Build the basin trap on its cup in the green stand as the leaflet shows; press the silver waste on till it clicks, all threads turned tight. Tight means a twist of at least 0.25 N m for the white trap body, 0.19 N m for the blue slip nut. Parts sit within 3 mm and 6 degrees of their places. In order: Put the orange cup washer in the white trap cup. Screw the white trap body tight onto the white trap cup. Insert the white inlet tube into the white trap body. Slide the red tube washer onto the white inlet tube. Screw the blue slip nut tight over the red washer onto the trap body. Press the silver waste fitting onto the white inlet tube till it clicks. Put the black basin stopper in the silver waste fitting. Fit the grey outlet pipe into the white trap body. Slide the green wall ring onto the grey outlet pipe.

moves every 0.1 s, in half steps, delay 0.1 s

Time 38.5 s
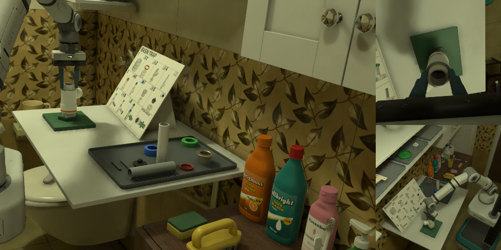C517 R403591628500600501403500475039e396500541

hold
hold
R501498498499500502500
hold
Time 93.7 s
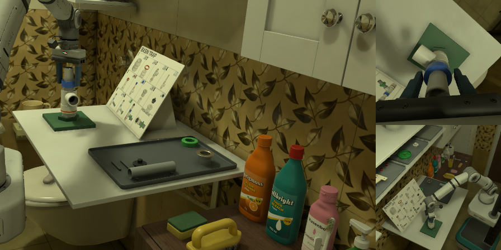C517 R403588628500600500404500530061e396499541

R500500500500500500500
hold
hold
hold
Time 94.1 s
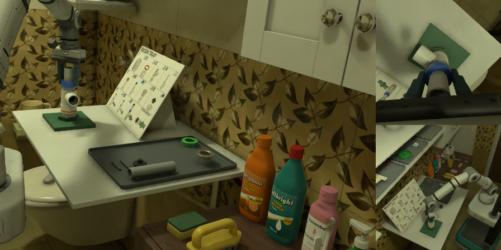C517 R403588628500600500405500530050e396499541

R500500500500524500500
R500500500500568500500
R500500500500600500500
R500500500500610500500
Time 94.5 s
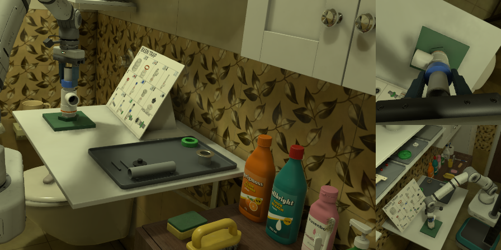C517 R403588628500600500426500567050e396499541

R500500500500610500500
R500500500501610498500
R500500500501612498500
R501500498498612499500
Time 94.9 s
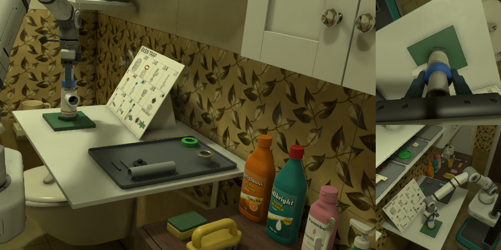C517 R402588628500600501501499600050e396499541

R502500499498610499500
R501500498498610499500
R501500498498610499500
R501500498498610499500
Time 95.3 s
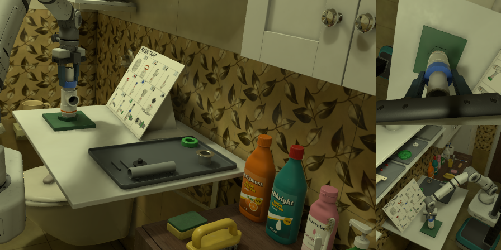C517 R403588628500600501574500567050e396499541

R501500498498612499500
R501498498498612499500
R499498498498610499500
R499498498498610499500
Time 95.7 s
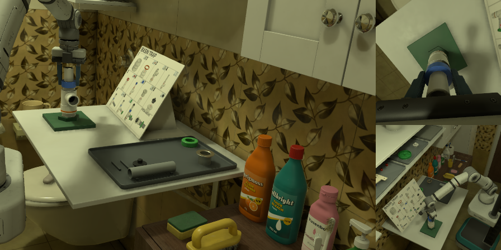C517 R403588629500600501600500490050e396499541

R499498498498610501500
R499500498498610501500
R499500498499612502500
R499500498499612502500
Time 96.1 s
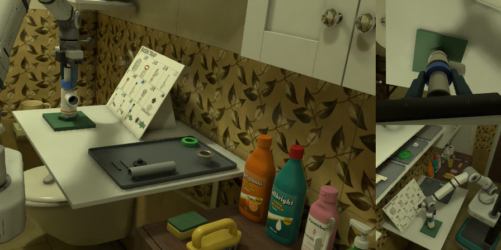C517 R403588628500600501560500420050e396499541

R499500498499610502500
R498500499498610501500
R498498499499612502500
R498498499499612502500
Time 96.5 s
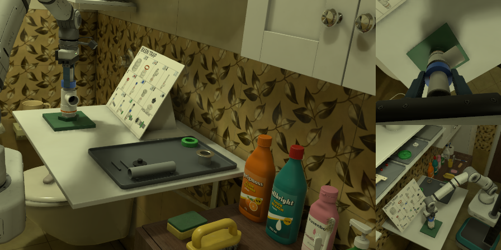C517 R403588628500600500481500402050e396499541

R498498499499610502500
R498498499500610500500
R498498499500610500500
R500498500500610500500
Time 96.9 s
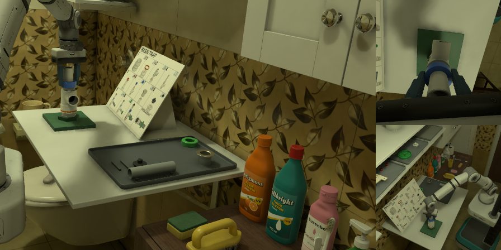C517 R403588628500600500415500448050e396499541

R500498500499586502500
R500498500500542500500
hold
hold
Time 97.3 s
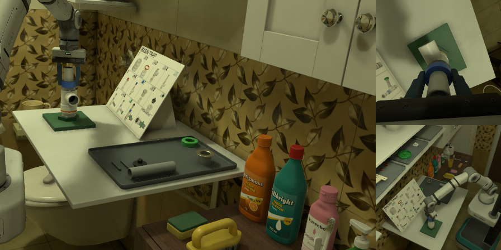C517 R403588628500600500401500485050e396500541

hold
R501498498500500500511
hold
hold
R500500500
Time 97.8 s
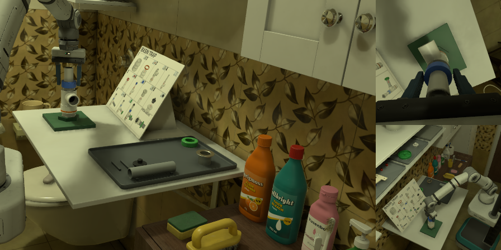C517 R403588628500600500401500485061e396499541

R500502500499480502500
R500500500499444502500
R500500500500418500500
R500500500502410501500
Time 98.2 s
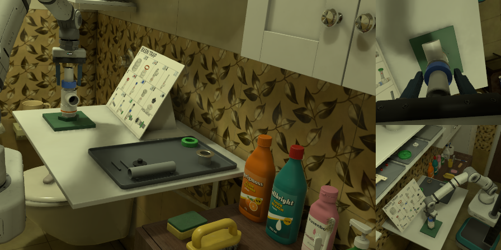C517 R403588628500600500413500451061e396500541

R500500500500410500500
R500498500500412500500
R498500499500410500500
R500500500500410500500
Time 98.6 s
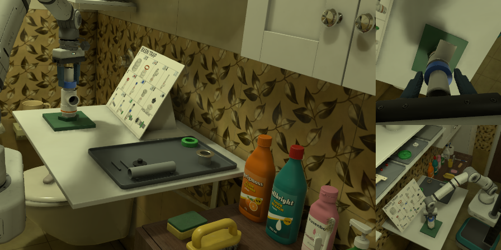C517 R403588628500600500463500407061e396499541

R500500500499410502500
R500500500499410502500
R500500500500430500500
R501498498500466500500
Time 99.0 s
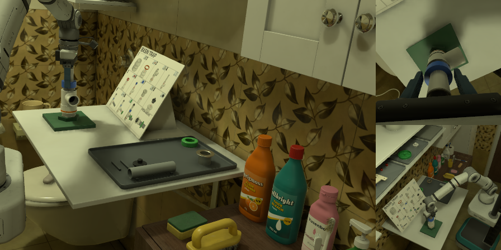C517 R403588628500600500524500403061e396499541

hold
R500500500
R500500500500502500479
hold
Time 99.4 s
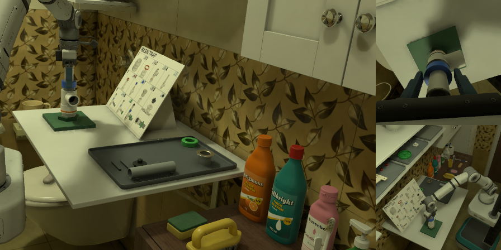C517 R403588628500600500528500404058e396499541

hold
hold
hold
hold
R500500500500520500500
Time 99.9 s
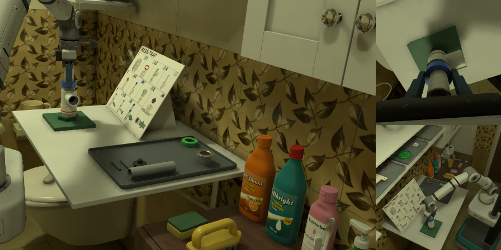C517 R403588628500600500527500404051e396499541

R500500500500558500500
R500500500500586500500
R500500500501594498500
R500500500501594498500
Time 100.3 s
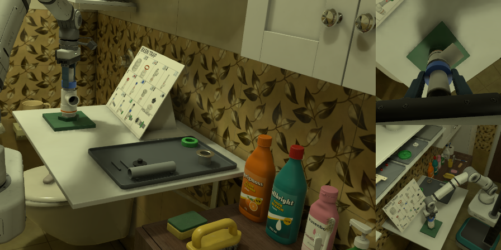C517 R403588628500600500473500404051e396499541

R500500500500594500500
R501500498500586500500
R501500498498570499500
R501500498498554499500
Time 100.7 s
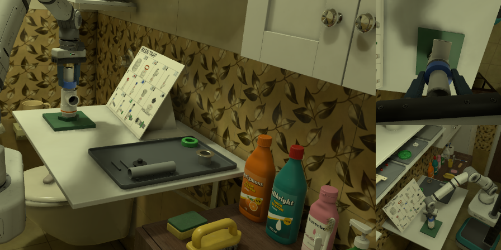C517 R403588628500600500422500438051e396499541

R500500500498542499500
R500500500500534500500
R500500500500526500500
R500500500500518500500
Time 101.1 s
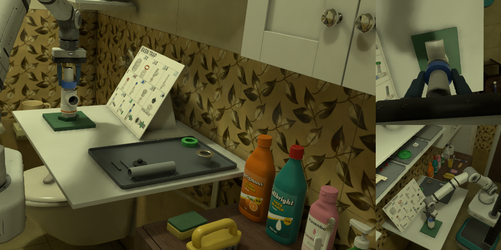C517 R403588628500600500409500459050e396500541

hold
hold
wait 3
R499502498
hold
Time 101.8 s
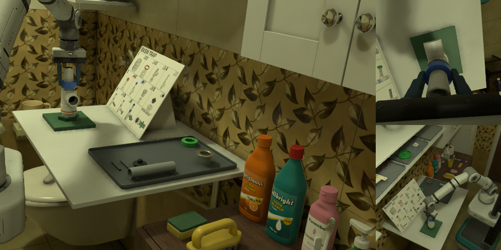C517 R403588628500600500407500462050e396499541

hold
R500502500500504500500
R500502500500506500500
hold
hold
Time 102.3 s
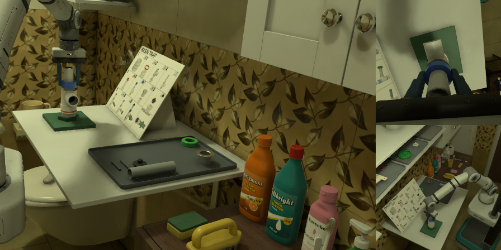C517 R403588628500600500407500464050e396499541

R501502498500504500517
hold
hold
hold
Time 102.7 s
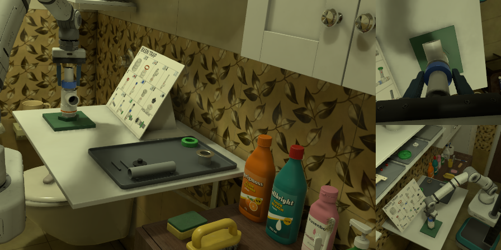C517 R403589628500600500406500465063e396499541

hold
hold
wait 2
R500474500
R500446500
